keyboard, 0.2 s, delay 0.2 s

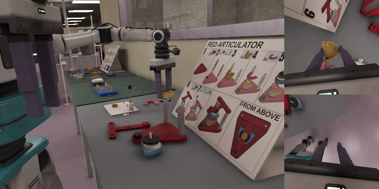R -177 100 355, 0 100 0, -13 0 -99, 43. L 85 254 950, 1 100 0, -69 1 -73, 57. Base. Camera 1238, -2 25 97, 100 7 0

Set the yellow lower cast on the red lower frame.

L> a26 r5 s38 e4 x3
